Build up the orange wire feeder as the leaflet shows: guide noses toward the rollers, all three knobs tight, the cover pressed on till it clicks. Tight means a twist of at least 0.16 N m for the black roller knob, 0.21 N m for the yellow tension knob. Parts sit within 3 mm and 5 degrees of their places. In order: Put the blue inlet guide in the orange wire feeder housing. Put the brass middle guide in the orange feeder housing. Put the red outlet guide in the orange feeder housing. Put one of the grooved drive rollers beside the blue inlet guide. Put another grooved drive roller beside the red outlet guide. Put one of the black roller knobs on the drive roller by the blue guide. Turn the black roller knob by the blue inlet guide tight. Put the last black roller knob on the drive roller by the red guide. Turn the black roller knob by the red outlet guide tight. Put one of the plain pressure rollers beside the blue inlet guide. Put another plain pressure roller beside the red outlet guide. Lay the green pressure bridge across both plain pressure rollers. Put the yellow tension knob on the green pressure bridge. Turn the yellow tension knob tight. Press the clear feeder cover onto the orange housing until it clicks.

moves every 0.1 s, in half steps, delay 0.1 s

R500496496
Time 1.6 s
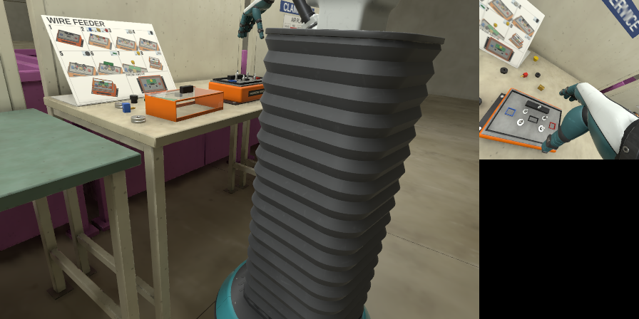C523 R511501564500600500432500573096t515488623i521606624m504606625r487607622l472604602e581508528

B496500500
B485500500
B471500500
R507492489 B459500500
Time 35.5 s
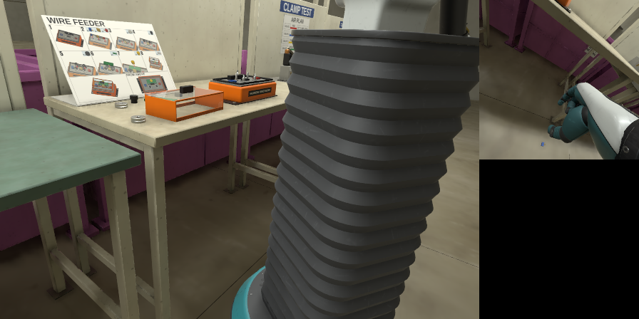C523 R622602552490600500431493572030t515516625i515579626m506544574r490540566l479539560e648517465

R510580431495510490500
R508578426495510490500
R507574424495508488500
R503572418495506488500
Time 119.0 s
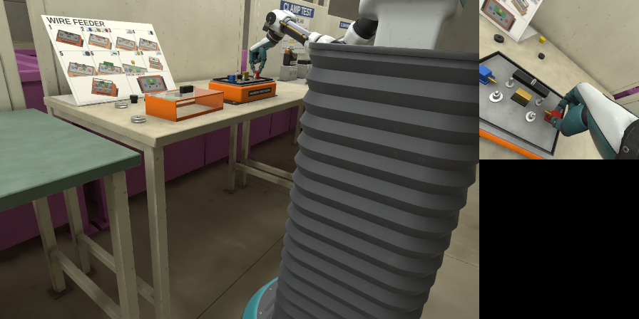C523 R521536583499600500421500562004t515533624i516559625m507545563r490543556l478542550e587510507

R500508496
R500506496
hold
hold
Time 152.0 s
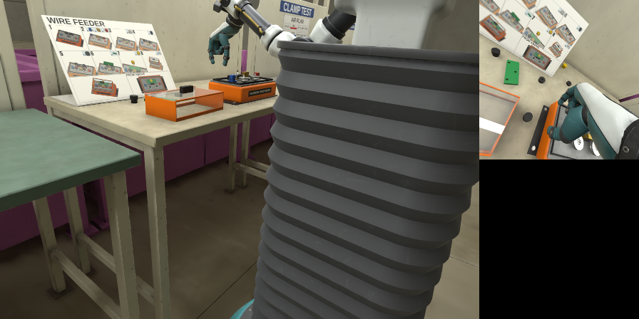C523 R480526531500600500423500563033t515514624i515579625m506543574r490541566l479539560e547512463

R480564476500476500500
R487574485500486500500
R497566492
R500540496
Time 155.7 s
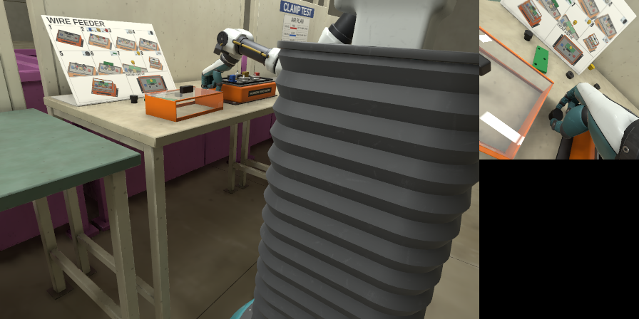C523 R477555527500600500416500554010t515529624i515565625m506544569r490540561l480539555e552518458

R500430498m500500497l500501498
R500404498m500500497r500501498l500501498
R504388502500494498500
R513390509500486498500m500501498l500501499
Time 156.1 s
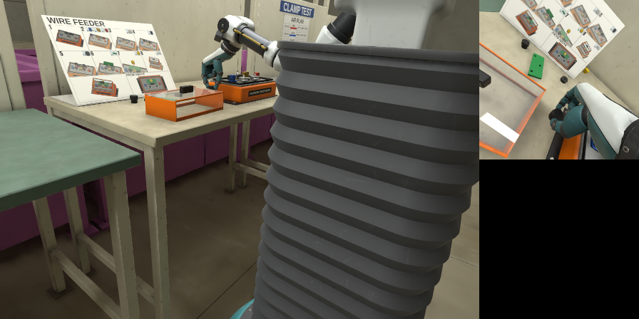C523 R477540527499600500415500553010t515529624i515565625m507544565r491540558l479540552e549515460

R523408518500476500500r499501499
R530436527500466500500
R535462531498462500500
R537476531498460500500r500502499l500501499
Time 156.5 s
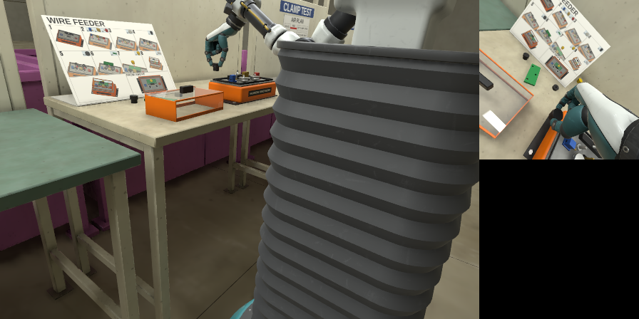C523 R483524532500600500406500533011t515529624i515565625m507545563r490541557l479541552e553511473

R536486529500460500500
R534492529500462500500
R534494529500462500500
R536494529500462500500
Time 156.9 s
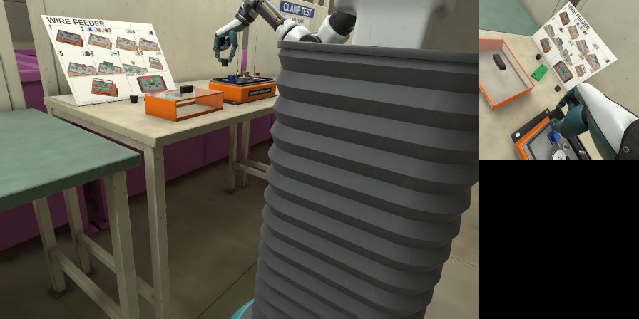C523 R490522539500600500400500505011t515529624i515565625m507545563r490543556l478542551e560506484

R537496531500460500500
R537496531500460500500
R535496531500462500500
R534496529500462502500
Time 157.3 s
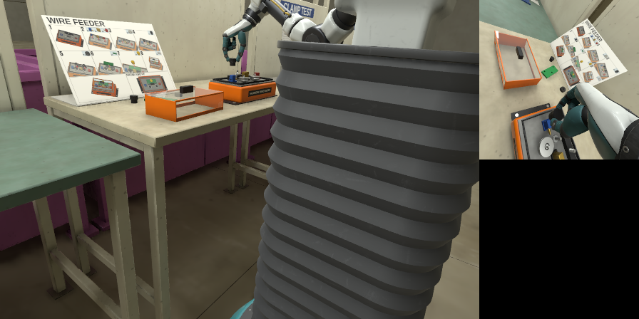C523 R497522545501600500402501480011t515529624i515565625m507545563r490543556l478542551e564499493

R534496529500462500500
R534496527500464500500
R530496523500468500500
R525496518500474500500
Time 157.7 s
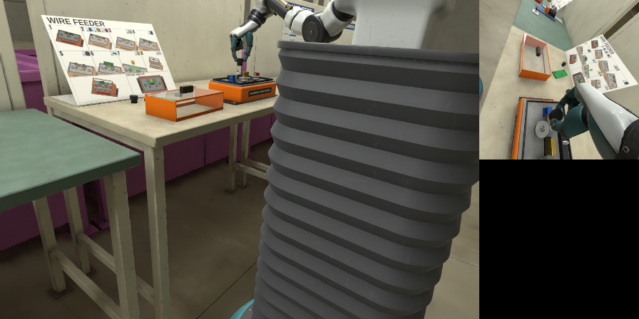C523 R504522552500600500411500455011t515529624i515565625m507545563r490543556l478542551e563490500

R515494509500484500500
hold
hold
R500496496
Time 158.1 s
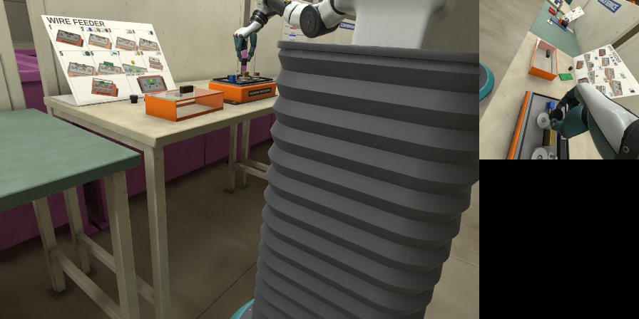C523 R507522554500600500416500446011t515529624i515565625m507545563r490543556l478542551e561486501

hold
R500500498
R500514496
R503530494502500500500
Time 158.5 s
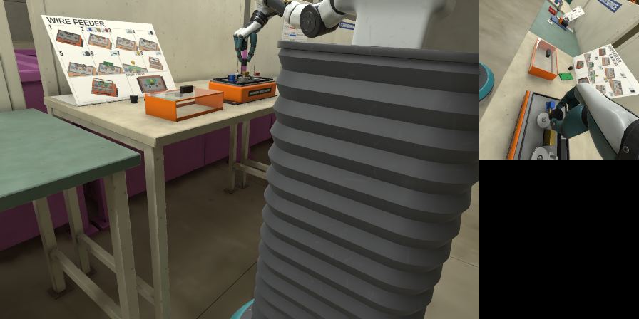C523 R507523554500600500416500446011t515529624i515565625m507545563r490543556l478542551e561487501

R503534494
R502526496
hold
R500500496
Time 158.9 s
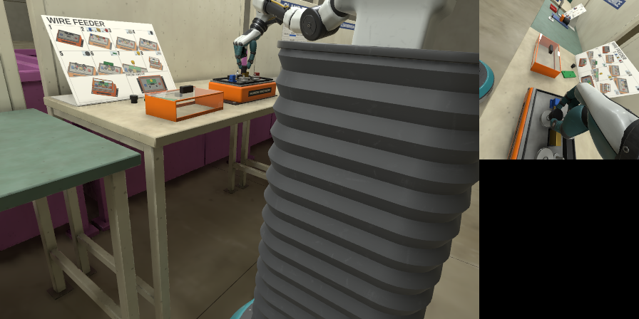C523 R507530554500600500416500446011t515529624i515565625m507545563r490543556l478542551e562489500

R500496496
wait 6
R503496494
R503498494
R502500496
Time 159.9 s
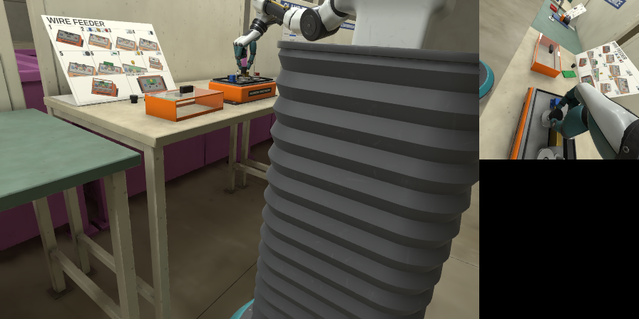C523 R507530554500600501416500446011t515529624i515565625m507545563r490543556l478542551e562489500

R500504496
R500506496
R500506496
R500504496
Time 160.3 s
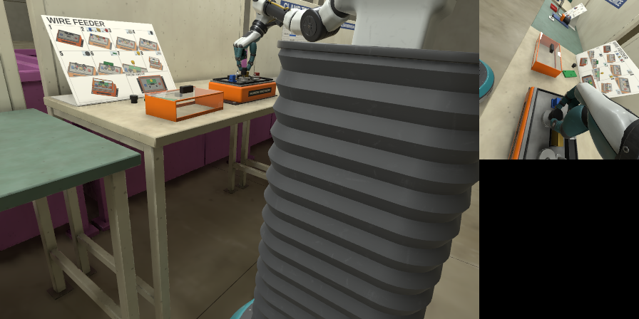C523 R507532554500600500416500446011t515529624i515565625m507545563r490543556l478542551e562489500

R500506496
hold
R500500496
hold
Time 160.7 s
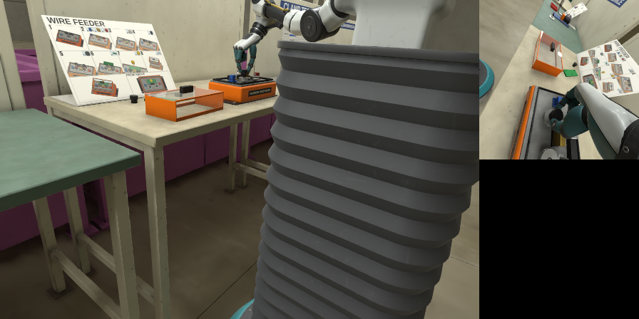C523 R507533554500600501416500446011t515529624i515565625m507545563r490543556l478542551e562489499

hold
R500498496500524500500t502519494i503483494
R500498496500552500500i503482494
R502498496500576500500t503520494
R500498496500592500500t503520494
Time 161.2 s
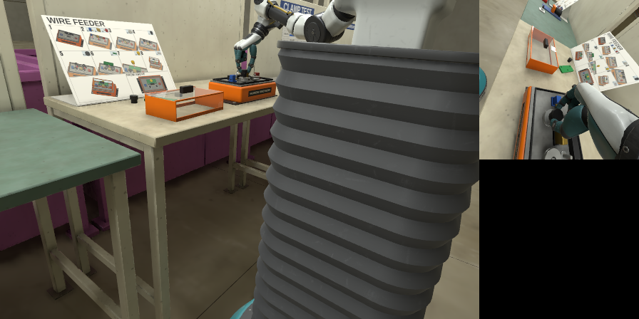C523 R507533554500600500403500475011t514529624i516564625m507545563r490543556l478542551e570498496

R500498496500604500500
R500498498500610500500
R500498498500612500500
R502498498502618500500
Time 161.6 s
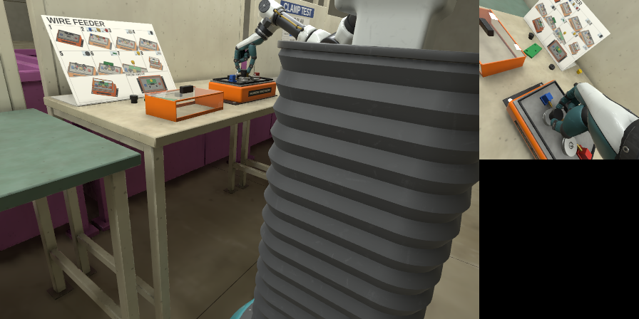C523 R507533554500600499413501549010t515530624i516565625m507545563r490543556l478542551e575511485

R502498498502620498500
R502498498500622498500
R504498500500624498500
R504498498500626498500
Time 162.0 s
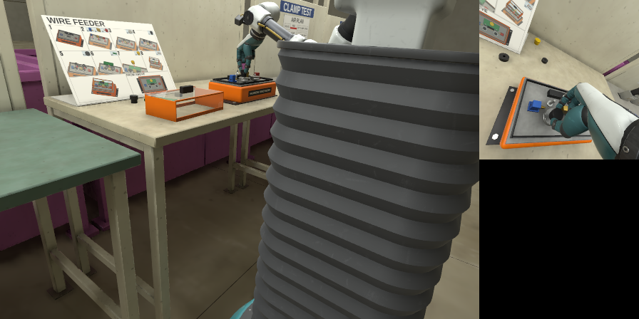C523 R506533554499600499469501595010t516530624i516566625m507545563r490543556l478542551e560514474

R504496498500624496500
R504496498500618496500
R504496498502602498500
R506496497502576498500
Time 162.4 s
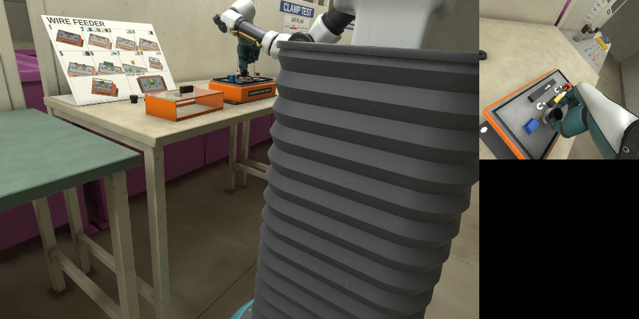C523 R506533555499600499551501586010t517530624i516565625m507545563r490543556l478542551e544503474

R506496497500548498500
hold
R504496496500506500500
hold
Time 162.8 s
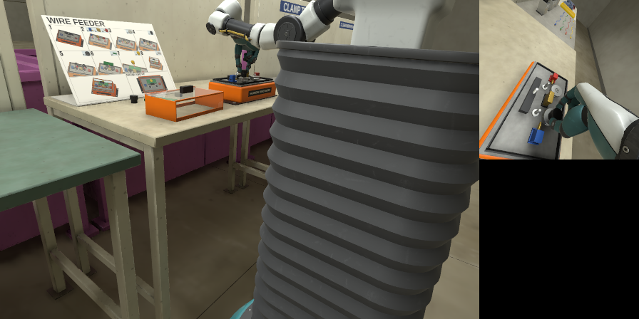C523 R507533555500600500573500568011t517529624i516565625m507545563r490543556l478542551e540499476

Rt499519494
R500496496500500500500
hold
hold
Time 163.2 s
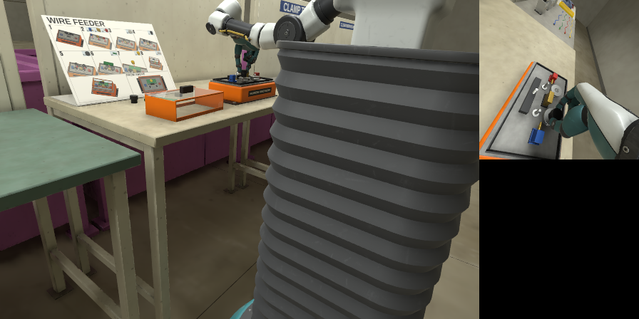C523 R507533555499600500574500567011t517529624i516565625m507545563r490543556l478542551e540498476

hold
R502496496t499518494
R504496496500498500500t499509498i501491498
R504496496500492500500t500499500i500501500
R504496496500472500500t500498500i500502500
R504498496500448500500t500496500i500504500
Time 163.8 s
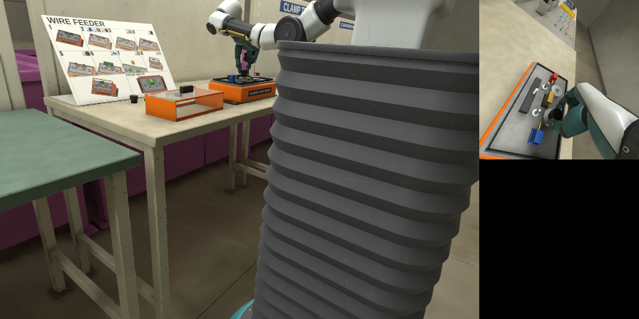C523 R507533555499600500569500573014t518527625i516567625m507545563r490543556l478542551e541501475

R504498496500416500500
R502496498500390500500
R500494498500378500500t499499500m500499504r500499502l500499501
R500494498500376500500t498499500m500499507r500498506l501498505
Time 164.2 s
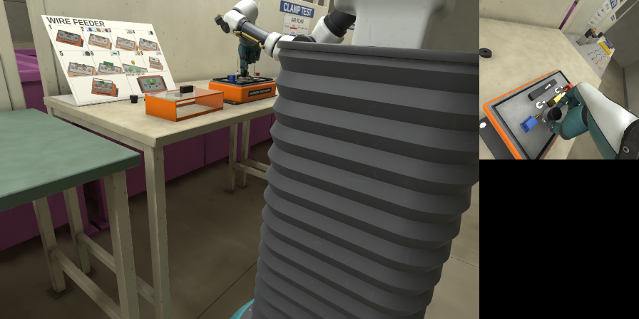C523 R507533555500600499505501600018t517524625i516569625m507544564r490543556l478541551e555512473

R500496498502378500500m500499507r500499504l500499504
R498494498502382502500m500500506l500500504
R498494496500384502500i499501500m500500504r500498504l500499504
R500494496500384502500l501499504
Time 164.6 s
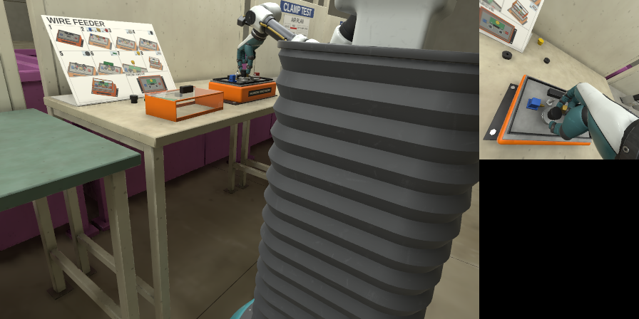C523 R507533555501600500428501569018t516523625i515570625m507543573r490541562l478540557e572513481

R500494496498386502500
R500492498498390502500r500500502
R498492498498396504500
R498492498500404504500r500501501
